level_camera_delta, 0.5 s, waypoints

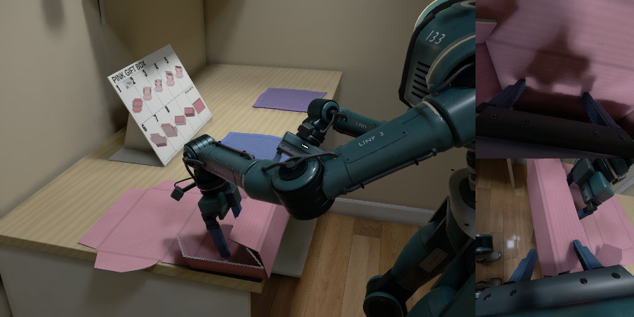R 95 567 1004, -51 73 -46, -86 -44 25, 71. L -24 624 885, 29 95 -9, 30 0 96, 110. Base. Camera 1441, -1 44 90, 100 2 0

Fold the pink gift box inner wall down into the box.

R508489498499493535500 L502511498500501499501
